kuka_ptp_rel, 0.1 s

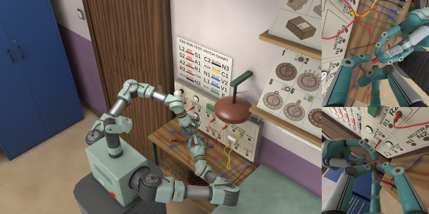R joints 74 45 -107 114 -64 -38 -30, 542 -25 199, 58 81 10, 10 5 -99, 6, tips 0 -12 146, 10 6 146, -9 5 146. L joints 110 21 -109 96 -96 65 -78, 551 -4 212, 21 -33 -92, -68 -72 10, 29, tips 0 -28 103, 17 -10 146, -17 -10 146. Torso joints 349. Base. Camera -456 -954 1551, 49 60 -63, 73 -68 -7

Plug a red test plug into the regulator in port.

R: PTP_REL {A1 0.31, A2 0.44, A3 0.49, A4 0.71, A5 0.18, A6 -0.05, A7 -0.05}
R: GRIP(3.5)
L: PTP_REL {A1 0.86, A2 0.71, A3 0.11, A4 -0.33, A5 0.75, A6 1.13, A7 -0.08}
L: GRIP(28.7)
